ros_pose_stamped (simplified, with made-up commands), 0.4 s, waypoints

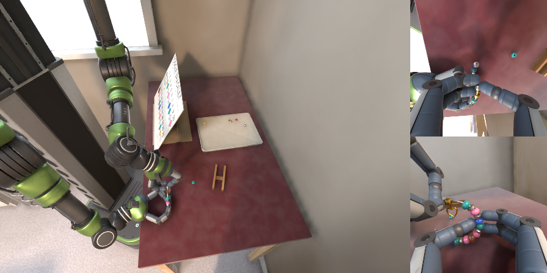R 438 -105 36, 89 45 -3, 45 -89 -11, 8, tips 0 -13 129, 12 13 130, -12 13 130. L 406 -60 72, 18 -3 -98, 86 50 14, 0, tips 0 9 130, 12 -6 130, -12 -10 131. Base. Camera 625 -303 732, -20 61 -77, 94 35 2
right_pose: {position: {x: 0.4381, y: -0.1047, z: 0.0358}, orientation: {x: -0.706, y: -0.128, z: -0.667, w: 0.199}}
right_gripper: {position: 0.0082}
right_thumb: {thumb_x: 0.0000, thumb_y: -0.0126, thumb_z: 0.1289}
right_index: {index_x: 0.0115, index_y: 0.0127, index_z: 0.1304}
right_middle: {middle_x: -0.0115, middle_y: 0.0126, middle_z: 0.1303}
left_pose: {position: {x: 0.4064, y: -0.0601, z: 0.0723}, orientation: {x: 0.500, y: 0.862, z: 0.032, w: 0.083}}
left_gripper: {position: 0.0004}
left_thumb: {thumb_x: 0.0000, thumb_y: 0.0092, thumb_z: 0.1297}
left_index: {index_x: 0.0115, index_y: -0.0062, index_z: 0.1297}
left_middle: {middle_x: -0.0115, middle_y: -0.0104, middle_z: 0.1310}
base: {forward: 0.0000, left: 0.0000, turn_left: 0.000}

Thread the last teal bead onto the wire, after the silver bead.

right_pose: {position: {x: 0.4383, y: -0.1048, z: 0.0358}, orientation: {x: -0.706, y: -0.128, z: -0.667, w: 0.200}}
right_gripper: {position: 0.0056}
right_thumb: {thumb_x: 0.0000, thumb_y: -0.0110, thumb_z: 0.1281}
right_index: {index_x: 0.0115, index_y: 0.0125, index_z: 0.1296}
right_middle: {middle_x: -0.0115, middle_y: 0.0114, middle_z: 0.1297}
left_pose: {position: {x: 0.4101, y: -0.0681, z: 0.0762}, orientation: {x: 0.506, y: 0.857, z: 0.098, w: -0.015}}
left_gripper: {position: 0.0000}
left_thumb: {thumb_x: 0.0000, thumb_y: 0.0074, thumb_z: 0.1289}
left_index: {index_x: 0.0115, index_y: -0.0060, index_z: 0.1295}
left_middle: {middle_x: -0.0115, middle_y: -0.0062, middle_z: 0.1289}
base: {forward: 0.0000, left: 0.0001, turn_left: 0.000}
